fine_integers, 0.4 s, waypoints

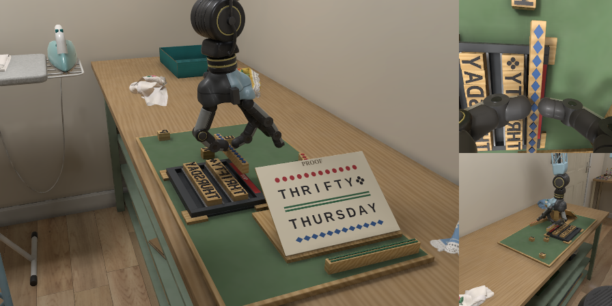R 459 278 85, 10 4 -99, 93 36 11, 7, tips 0 -17 158, 30 108 170, 0 13 160, -30 103 172. Camera 452 -630 484, 0 91 -41, 100 0 1
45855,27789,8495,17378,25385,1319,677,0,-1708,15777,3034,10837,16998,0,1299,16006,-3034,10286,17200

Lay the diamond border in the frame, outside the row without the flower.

38335,20790,7600,17406,25402,1223,0,0,-1446,15651,3034,11289,16650,0,884,15788,-3034,10247,17222
